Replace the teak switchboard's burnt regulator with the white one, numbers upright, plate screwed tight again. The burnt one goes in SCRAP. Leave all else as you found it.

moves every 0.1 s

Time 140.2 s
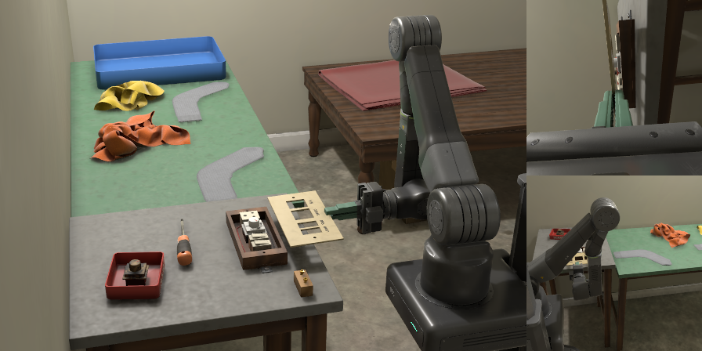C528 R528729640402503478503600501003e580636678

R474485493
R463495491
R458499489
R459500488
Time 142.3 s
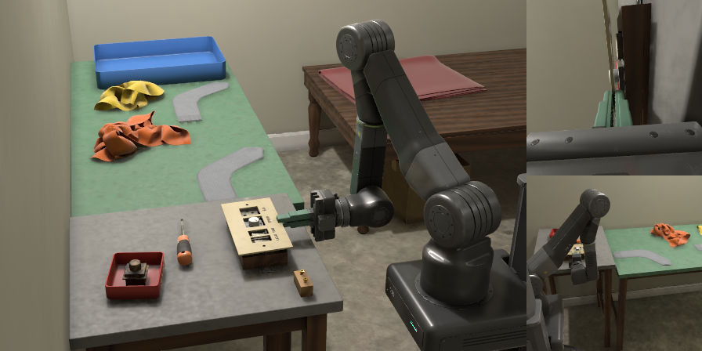C528 R501731634402503478503600500003e551638668

R501502500
R501504500
R500504500
R500503500
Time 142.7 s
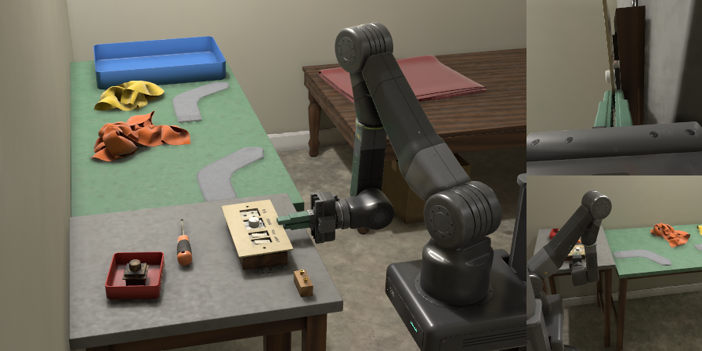C528 R501733634402502478502600500003e551640670

R500504499
R501504499
R501504499
R500503500
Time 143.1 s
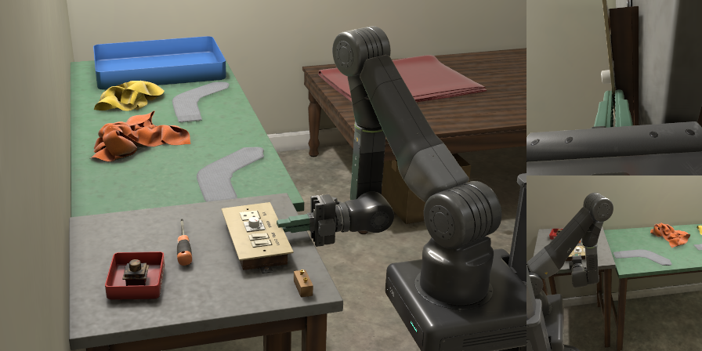C528 R501735634402502478502600500003e549643671

hold
hold
hold
R500500499
R500500499500500499514
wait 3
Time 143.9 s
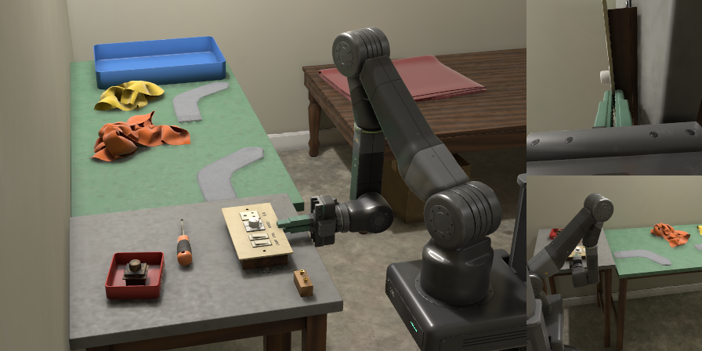C528 R501735634402502478502600500003e549643672

hold
hold
R502500499
R509499501
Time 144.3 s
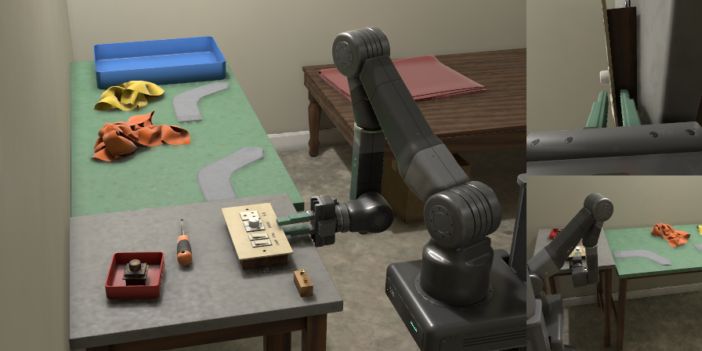C528 R501735634402502478502600500017e549643672

R516497503
R517490503500500499500
R512483502501500496500
R505482500504500488500
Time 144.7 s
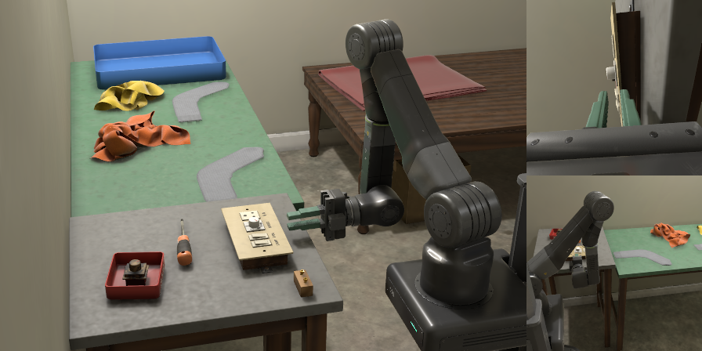C528 R508731636403505478505600501017e558637671

R501486498505500480500
R499488498506500476500
R499489499507500475500
R500489499507500474500
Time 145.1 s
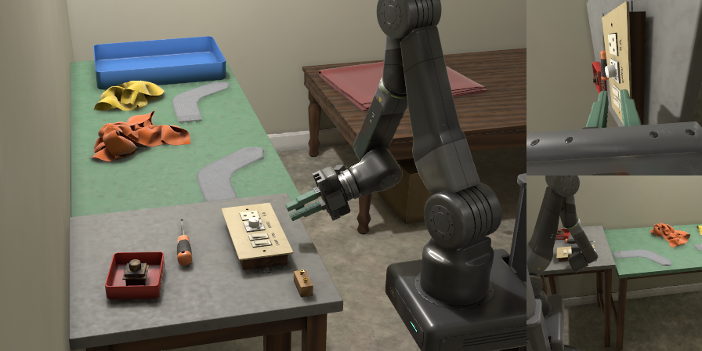C528 R508726635410539479538592509017e570609636

R501489500506500474500
R502491493506501476505
R503496479505502480500
R504501468504501483500
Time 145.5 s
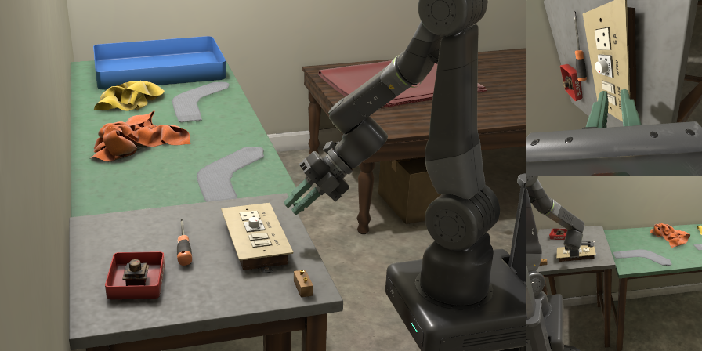C528 R508722631430570484568572515022e584600607

R506503465504500484500
R505502467504501485500
R505501469503501485500
R505501469503500486500
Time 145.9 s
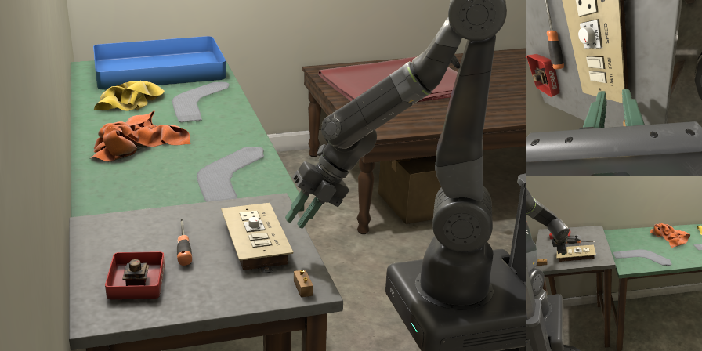C528 R510723616448585488583553518022e592599599

R505502466504500485500
R506502460504500482500
R508502456505501479500
R509502452506501477500
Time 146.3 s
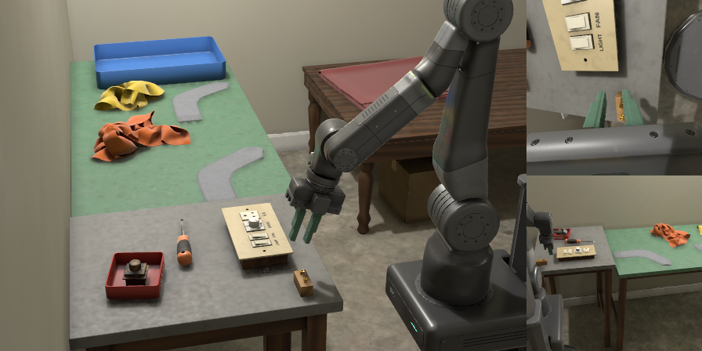C528 R512724599473596494594528520022e591599597

R509504450506500476500
R507513463504500483500
R504521480501500491500
R502517492500500495500
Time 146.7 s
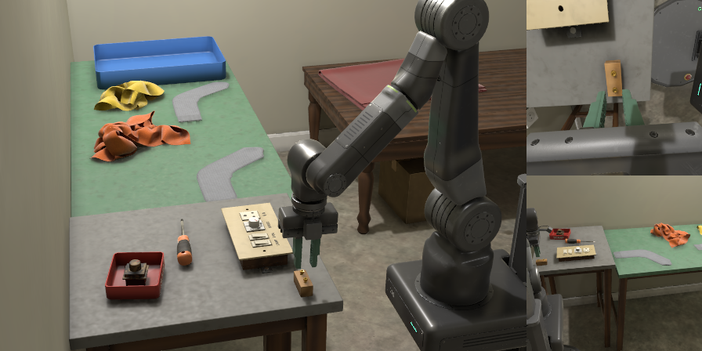C528 R515729583498600500598502522022e577601590

R501508498
hold
hold
R501500500
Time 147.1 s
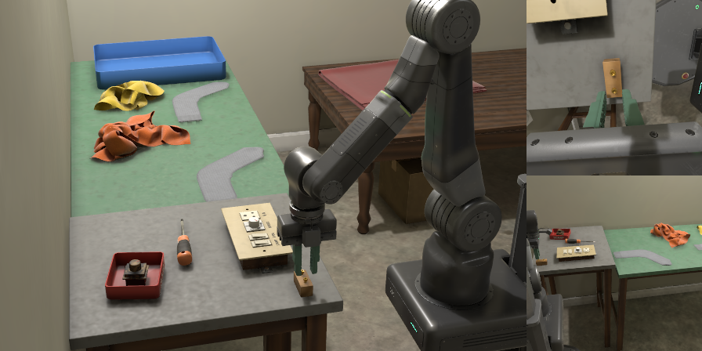C528 R515731582500600500598500522022e574602589

hold
hold
hold
R500500501
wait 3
R501506501500501500500
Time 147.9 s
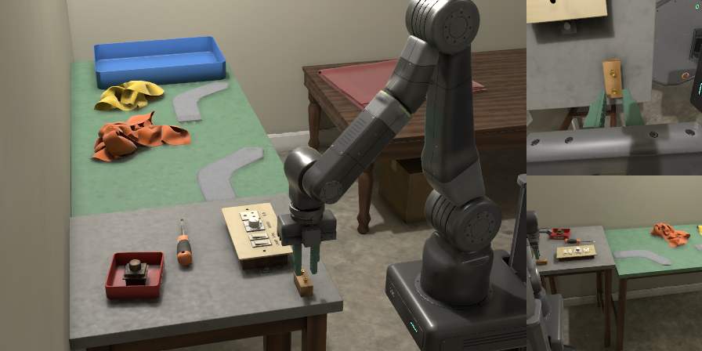C528 R515731582500600500598500522022e574602589

R501512501
R500511500
R500508500
R500504500
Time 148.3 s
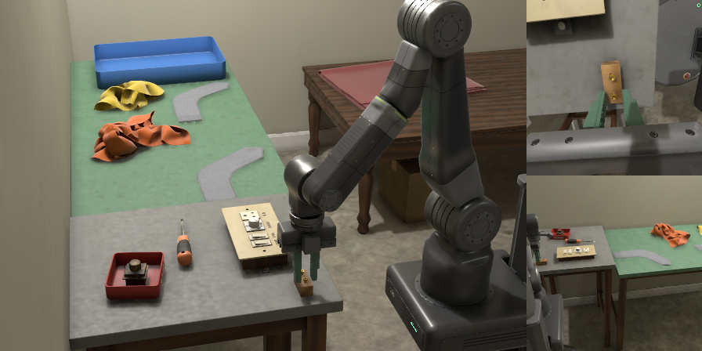C528 R515736582500600500598500521022e570603587

hold
hold
R501500500500500500478
hold
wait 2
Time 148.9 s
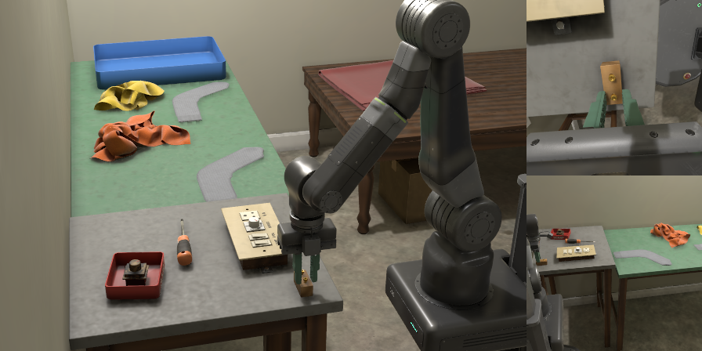C528 R515736582500600500598500521012e569603587

hold
hold
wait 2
R500493500
R500486501
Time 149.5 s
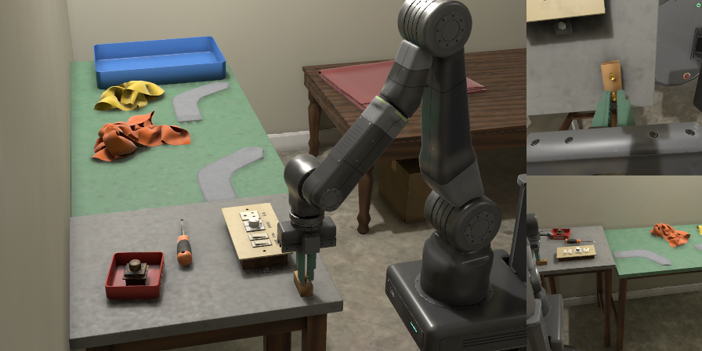C528 R515734582500600500598500521007e570603587

R499476504
R496469510500501500500
R489477525500502500500
R481490541500502500500
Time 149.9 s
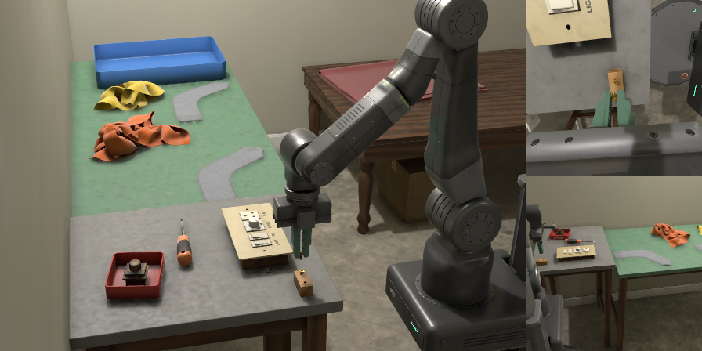C528 R511724590500600500598500519007e578601592

R477498549500502500500
R476500551500502500500
R476501552501502500500
R477501553
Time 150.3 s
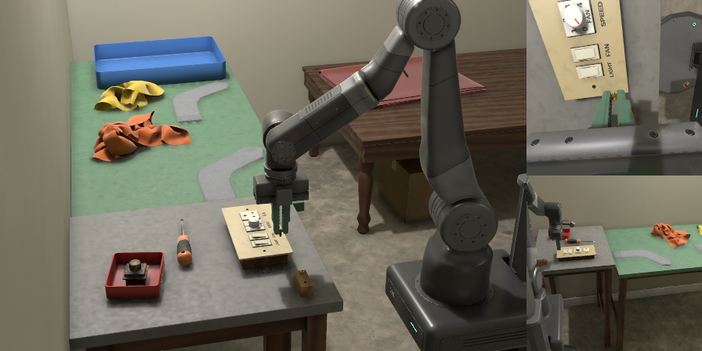C528 R501724613500600499599500516007e569602597

R477500552
R476500552
R476500552501499500500
R476501552501498500500
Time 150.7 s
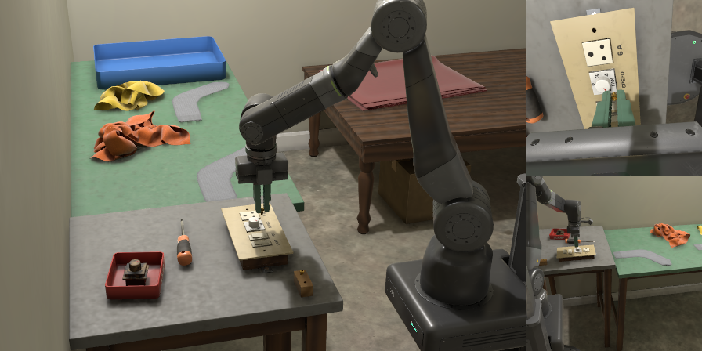C528 R491724637500600499599500517007e558606605

R477501551501497501500
R479503546501497501500
R486512531
R494520515500499500500
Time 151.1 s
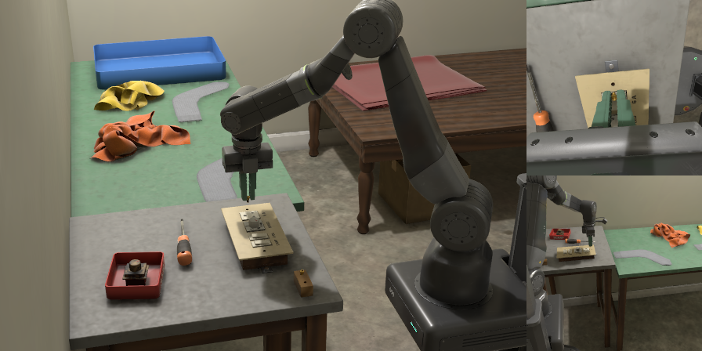C528 R484728654500600500598500520007e548612615

R498516505
R500507501
hold
hold
hold
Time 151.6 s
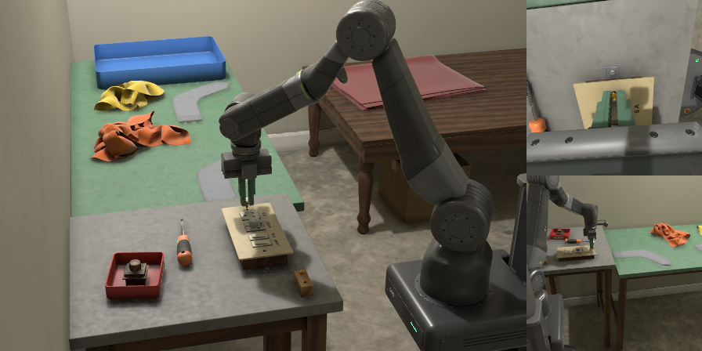C528 R484731655500600500598500521007e544614616

hold
hold
R501499498
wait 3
R502500499
R502502499501500500500
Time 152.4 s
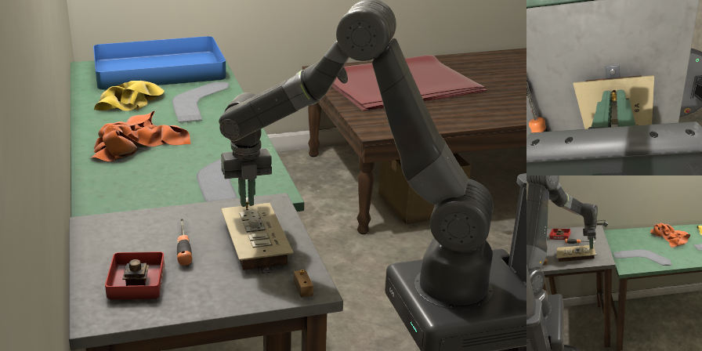C528 R484731654500600500598500521007e545614616

R501503500
R501504500
R501504499
R501504499
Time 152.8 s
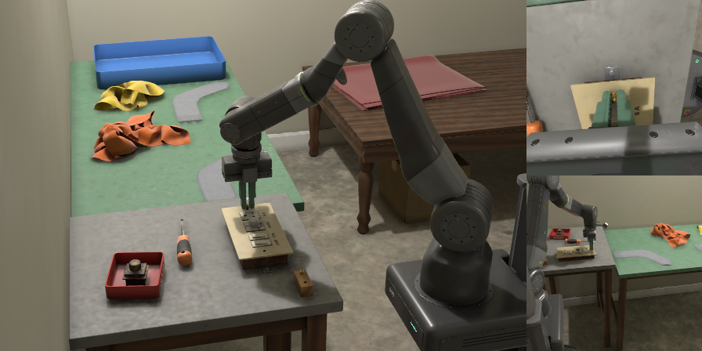C528 R484733654500600500598500521007e544614616

R501503499
hold
hold
R502499500500500500514
hold
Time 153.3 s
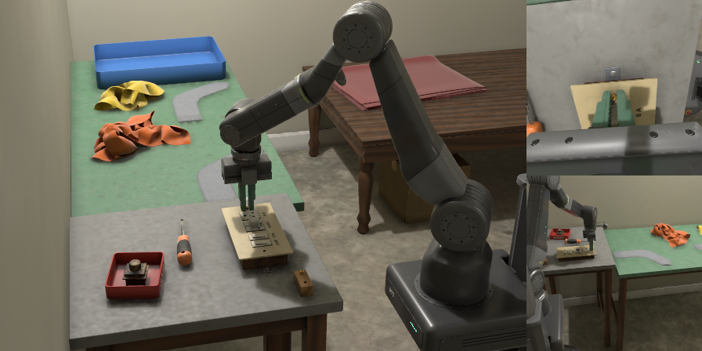C528 R484734654500600500598500521008e543615616

hold
hold
hold
hold
R501497499
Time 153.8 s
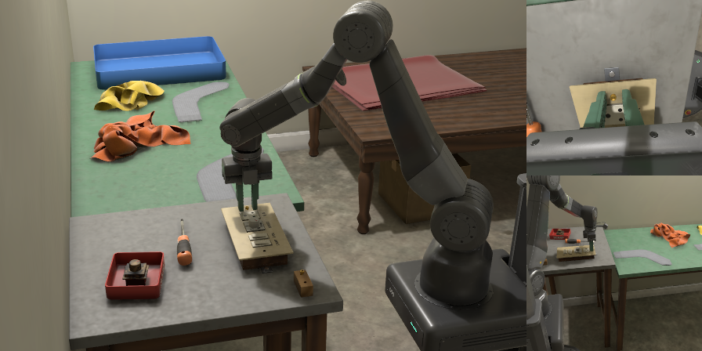C528 R484734654500600500598500521022e543615616

R501487499
R502477497
R506474487501500503500
R512478474501501507500
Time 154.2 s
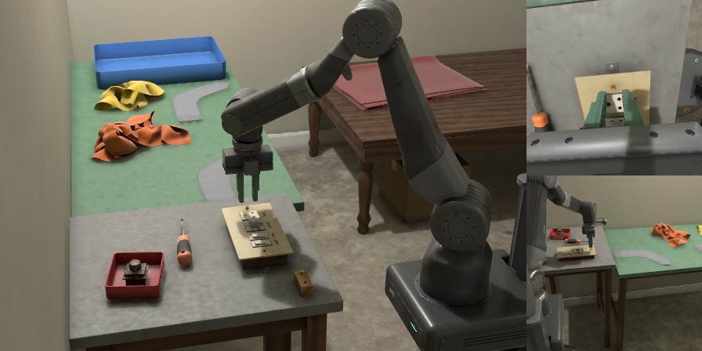C528 R485727652498600501598502521022e549611614

R517485461502502510500
R521491454502502511500
R523495450502502509500
R524497450501502507500
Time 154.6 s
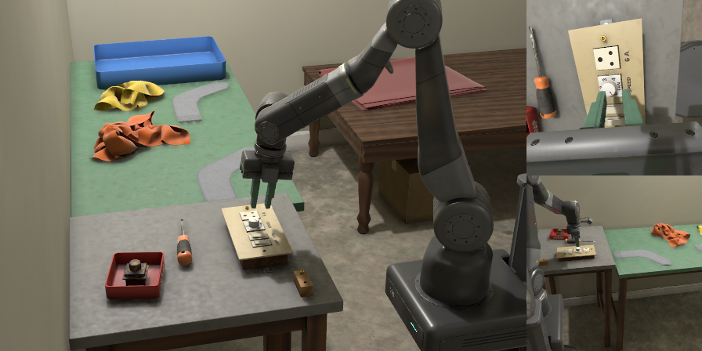C528 R493722633483598505597515518022e567603603

R524498449
R525500449499499499500
R526502449498498494500
R527504450498498491500
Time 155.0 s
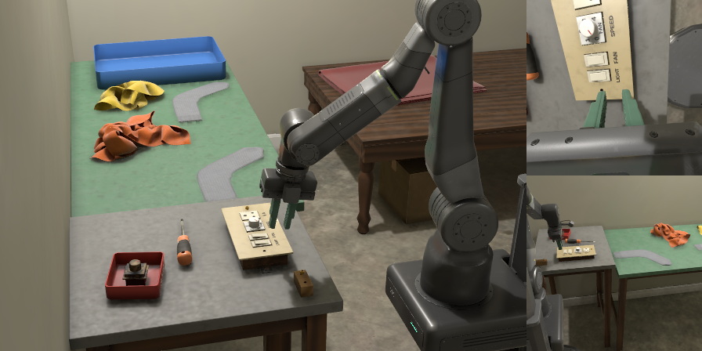C528 R503722610484599504597515518022e579600597

R527505450498498489500
R525508454497498488500
R517516469498498491500
R508522485
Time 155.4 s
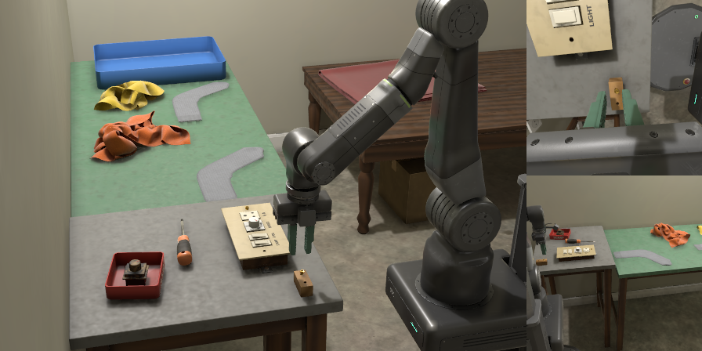C528 R513726591498600502598502521022e578601592

R503517494499500498500
R501507498
hold
hold
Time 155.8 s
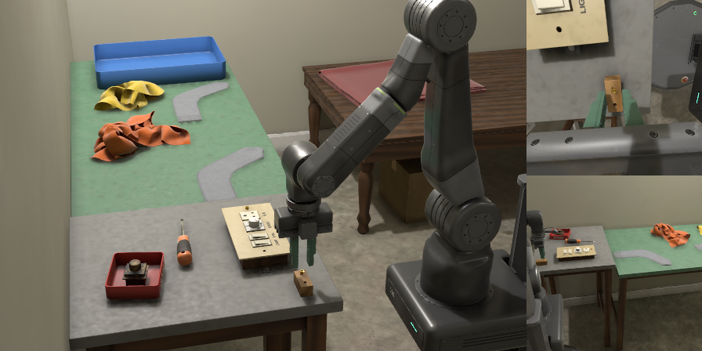C528 R513731589500600501598500521022e573602591

hold
hold
R500500501
hold
hold
R500500500
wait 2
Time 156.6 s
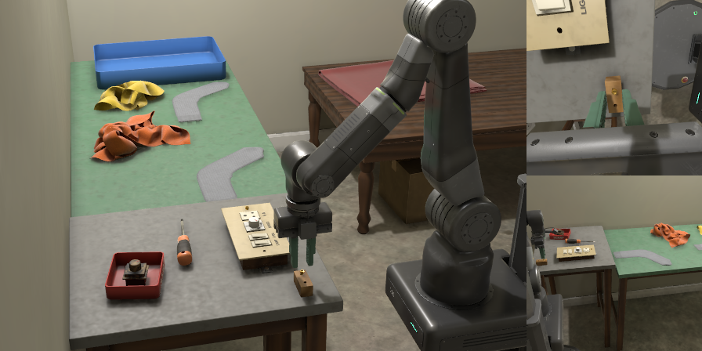C528 R513731589500600501598500521022e573602591

R500506500499500500500
R500512499
R500512499
R500509500500499500500
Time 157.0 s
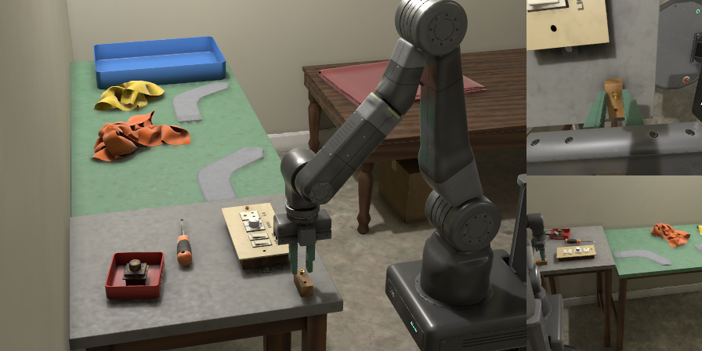C528 R513736589500600500598500521022e569603590

R500504500
hold
hold
R501500500500500500478
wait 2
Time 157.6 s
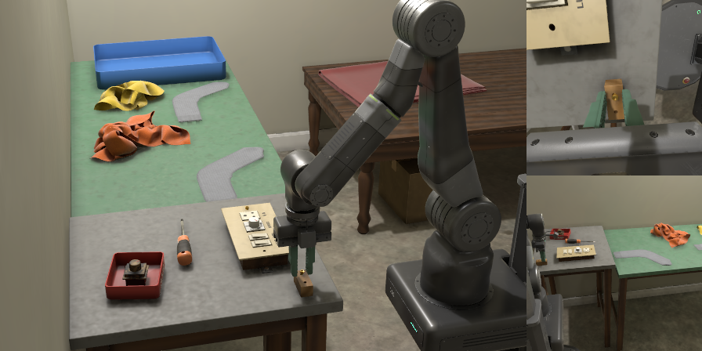C528 R513736589500600500598500522022e568603589

hold
hold
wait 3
R500494500
R500486501
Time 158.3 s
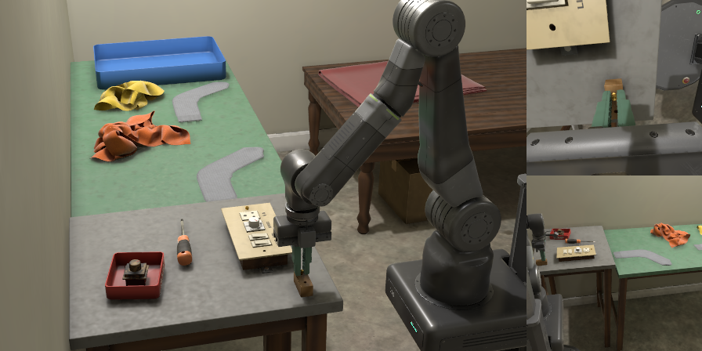C528 R513735589500600500598500522007e569603589

R498475503
R494469507500501500500
R481477518
R468491530
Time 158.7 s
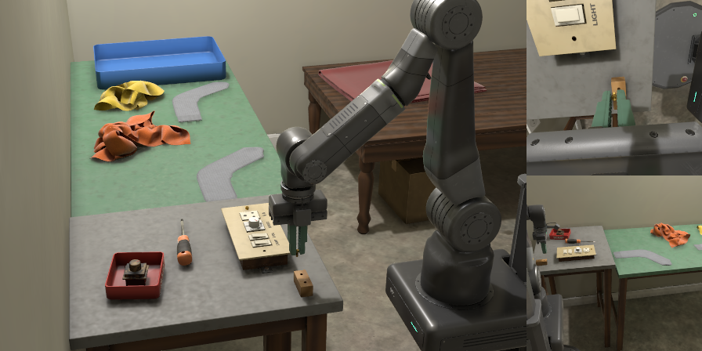C528 R509724593500600500598500521007e575601593

R462499536
R464503535
R476512524
R488520511
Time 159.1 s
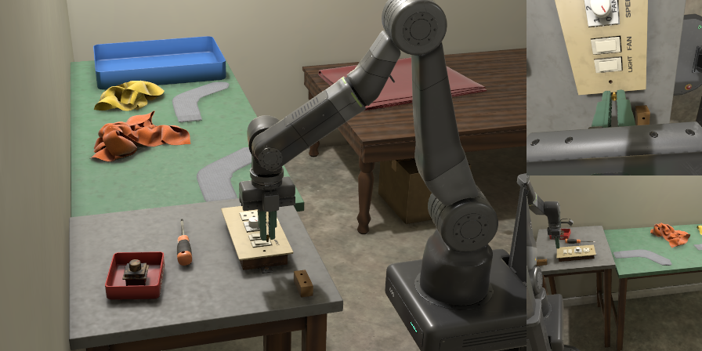C528 R495727607501600499598500521007e561605596

R496516504
R500507501
R501501500
hold
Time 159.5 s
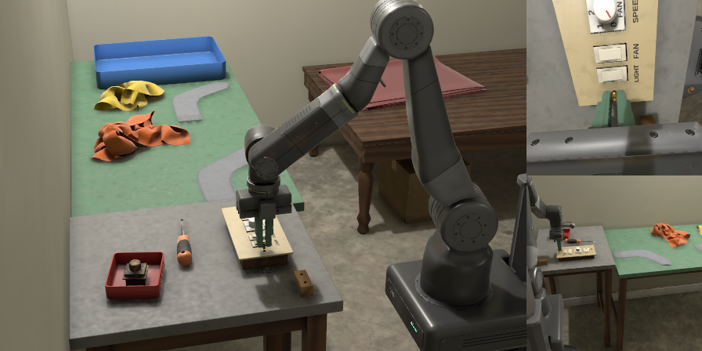C528 R494731609500600500598500521007e557606596

hold
R501501500
R501503499500499500500
R501504499
R501505499
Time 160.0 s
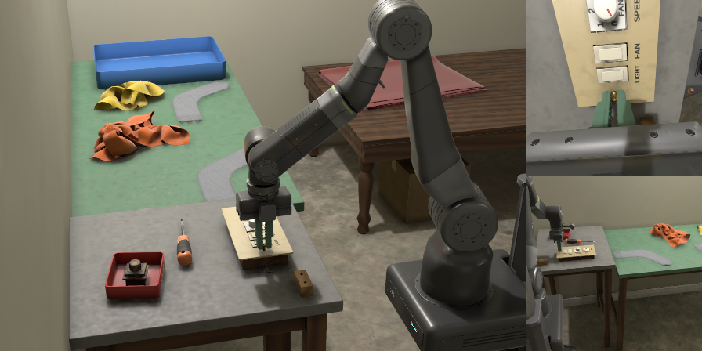C528 R494732608500600500598500522007e556607596

R501505500
R501505500
R501503500
R501501500
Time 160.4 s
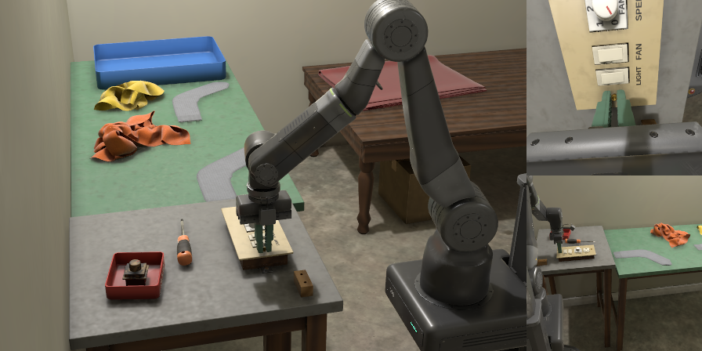C528 R494734608500600500598500522007e555607596

hold
hold
R501500500
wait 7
R501499500500500500514
hold
hold
hold
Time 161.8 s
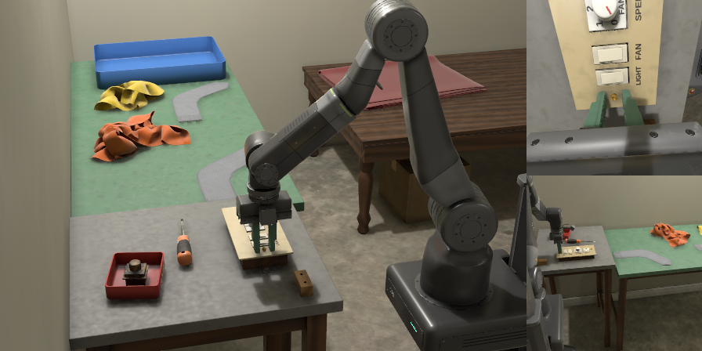C528 R494734608500600500598500522021e555607596

R500497500
R500485500
R499475500500497500539
R493476503500483500500
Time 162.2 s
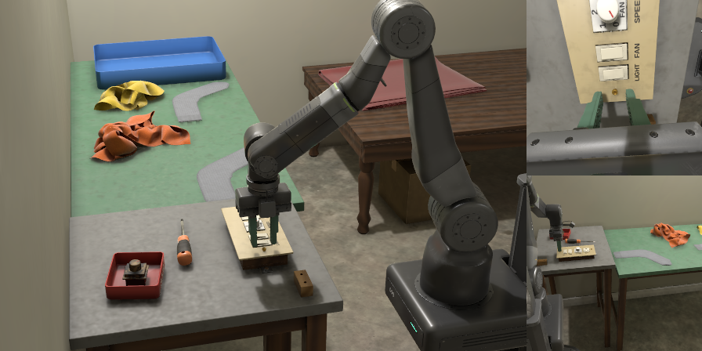C528 R493728608500600500597500524043e559606596

R484484506501467500500
R478492507502457499500
R475497508502451499500
R474499509501449499500
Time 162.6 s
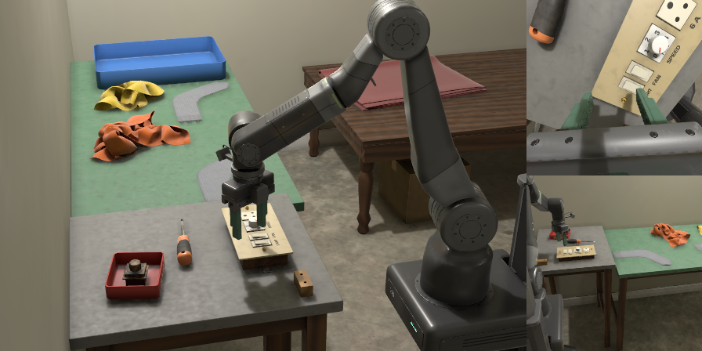C528 R484724612501600502565498576060e555607597

R474499509501448499500
R475499508502448499500
R475499508502448499500
R475498508501448498500
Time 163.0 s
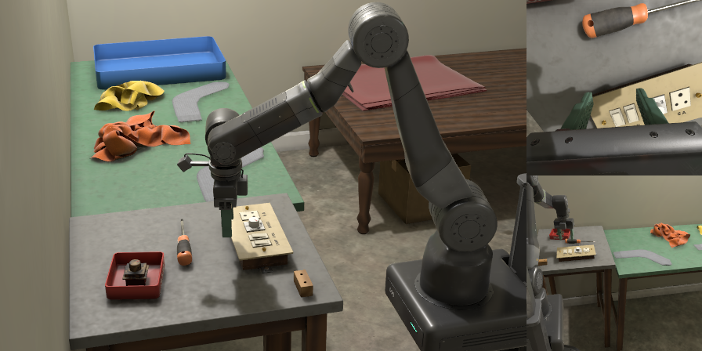C528 R472724616500600504492496600060e546611598

R475498509501449498500
R475499509502449498500
R475498508502448498500
R475498508502448497500
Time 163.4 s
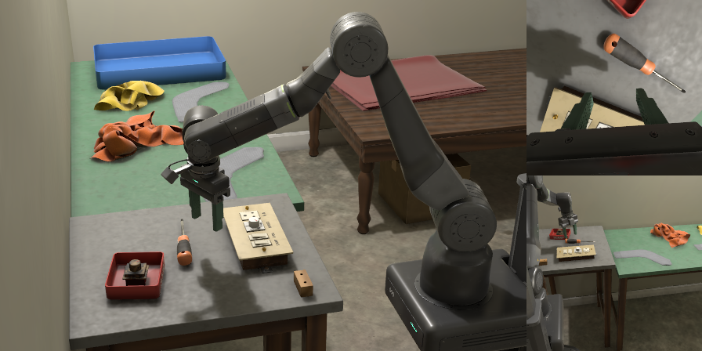C528 R461723620500600506423496564060e538616599

R475499508502449497500
R476499508502451497500
R479498507502457498500
R488498504501473499500
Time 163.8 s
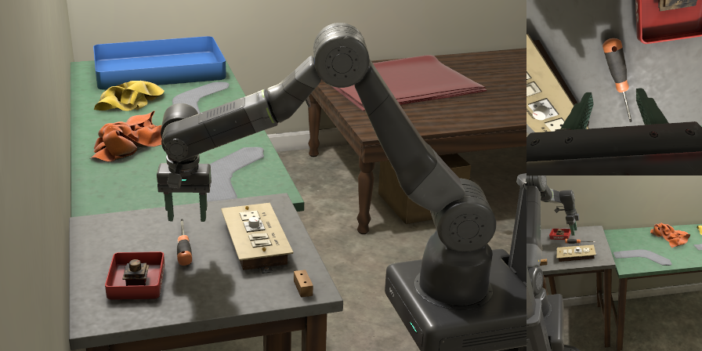C528 R450723624500600509400500496060e530621600

R496499502500488500500
hold
hold
R501499499
hold
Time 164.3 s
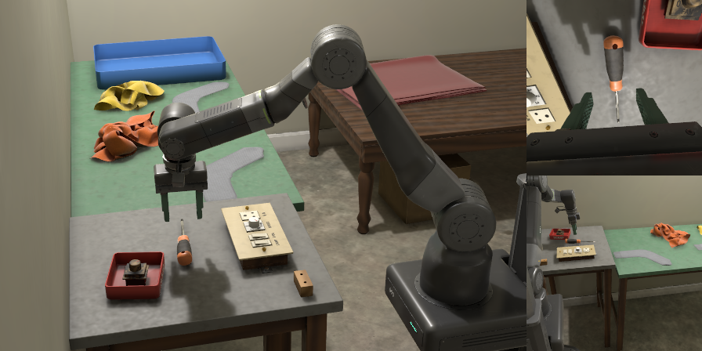C528 R449723624499600509401500485060e530622600

R501499499
hold
R502499499
hold
R501499499
hold
R501503497
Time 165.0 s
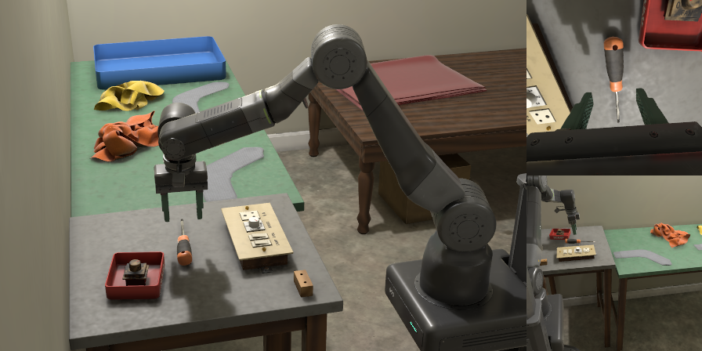C528 R449723624499600509401500485060e530622600

R502516488
R503528480500501500500
R502532479500502500500
R502530483
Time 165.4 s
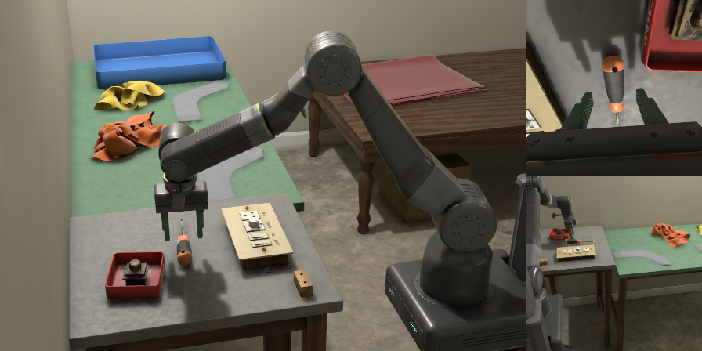C528 R449733617499600509401500487060e526625597

R502526491
R501520497
R501511500
hold
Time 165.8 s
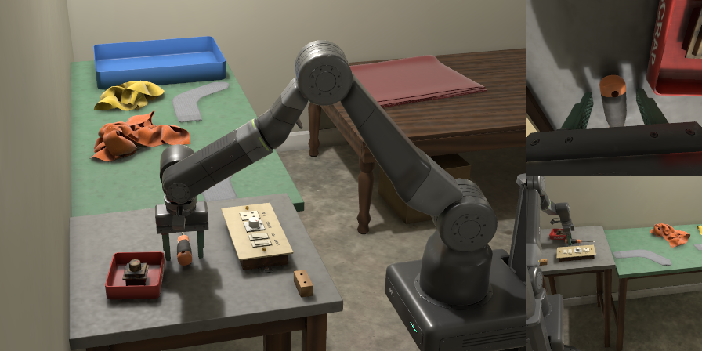C528 R449743615499600509401500487060e522628596

hold
R501499500500500500460
R501499500500500500460
R501499500500500500460
hold
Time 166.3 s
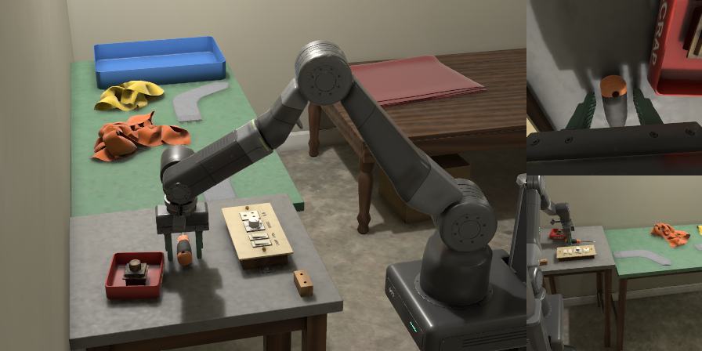C528 R449743615499600509401500487041e522628596

R500499500500500500460
R501499500500500500467
hold
R501499499
hold
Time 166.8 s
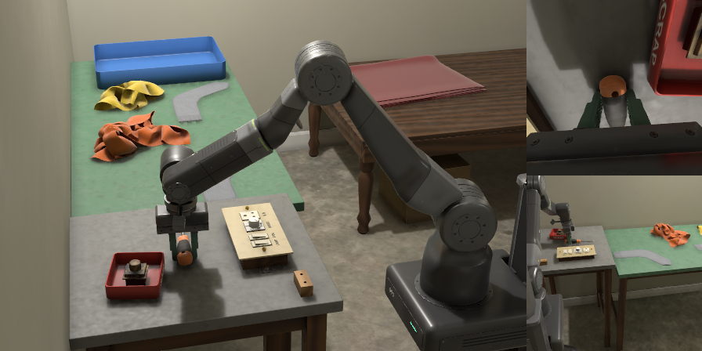C528 R449742615499600509401500487032e522628596

hold
R501499500
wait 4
R501499501
hold
hold
R501496500
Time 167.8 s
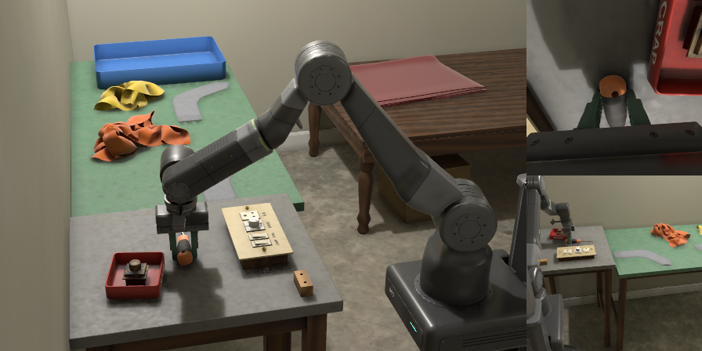C528 R449742615499600509401500487032e522628596

R501477500
R500457500
R500451500499503501500
R499456500498506501500
